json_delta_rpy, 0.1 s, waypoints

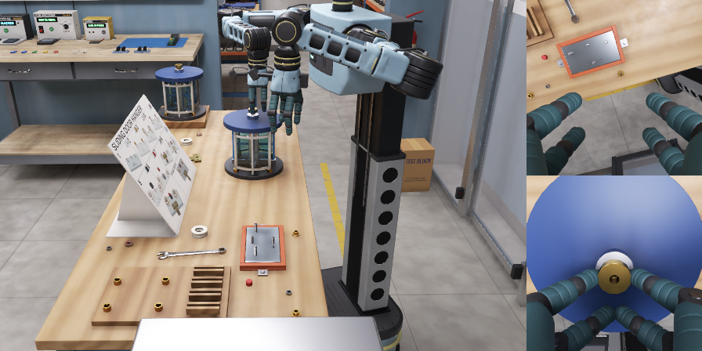R 311 -35 210, 0 0 -100, -29 -96 0, 24, tips 18 -20 130, 19 20 131, -19 8 127, -19 -6 126. L 364 409 321, 1 -1 -100, -55 -84 0, 56, tips 19 36 131, 19 -37 131, -19 -36 131, -19 36 131. Base. Camera 732 1530 755, -24 -87 -44, -96 27 -1

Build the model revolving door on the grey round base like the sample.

{"right": {"position": {"x": 12.8, "y": 12.1, "z": 0.2}, "rotation": {"roll": 0.0, "pitch": -0.5, "yaw": -60.5}, "grip": 0.08, "thumb": {"thumb_x": 0.0, "thumb_y": 13.0, "thumb_z": -4.0}, "index": {"index_x": 0.0, "index_y": -21.0, "index_z": -8.0}, "middle": {"middle_x": 0.0, "middle_y": -5.5, "middle_z": -2.3}, "ring": {"ring_x": 0.0, "ring_y": 7.0, "ring_z": -3.0}}, "left": {"position": {"x": -0.3, "y": -0.8, "z": 0.2}, "thumb": {"thumb_x": -0.1, "thumb_y": 0.5, "thumb_z": 0.1}, "index": {"index_x": 0.0, "index_y": -0.1, "index_z": 0.1}, "middle": {"middle_x": 0.0, "middle_y": -0.6, "middle_z": -0.1}, "ring": {"ring_x": 0.0, "ring_y": 0.1, "ring_z": 0.3}}, "base": {"forward": 0.1, "left": -0.3, "turn_left": 0.0}}
